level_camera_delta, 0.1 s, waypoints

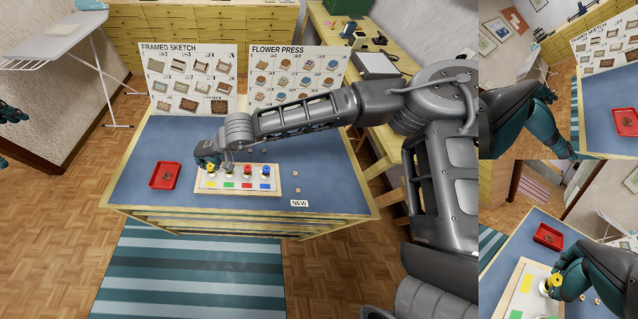R -104 488 279, 0 100 0, -96 0 29, 22, tips 15 25 125, 24 61 127, 7 63 126, -10 40 66. L -412 219 185, 0 100 0, 41 0 -91, 96, tips 15 12 123, 21 -106 124, 4 -106 125, -13 -107 122. Base. Head -24 58. Camera 1431, 0 85 53, 100 0 0

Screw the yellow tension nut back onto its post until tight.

R501500499500505500483t502525492i498491496m499492495r500500498 L500500500 B500500500 E502500
